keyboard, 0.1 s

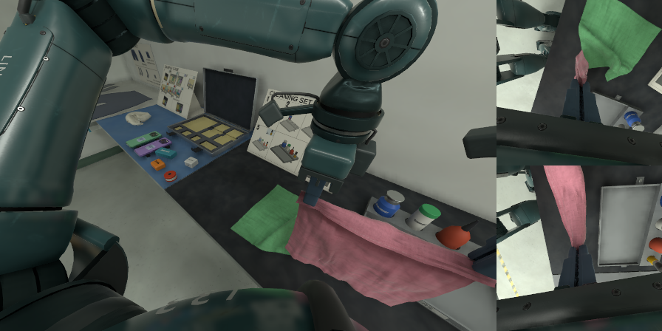R 286 214 77, 0 100 0, 51 0 86, 2. L 106 216 181, -1 100 1, 51 0 86, 2. Base. Camera 475, 0 64 77, 100 0 0

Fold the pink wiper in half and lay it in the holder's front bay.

R> x1 L> x1 B -1 -15 -2.0
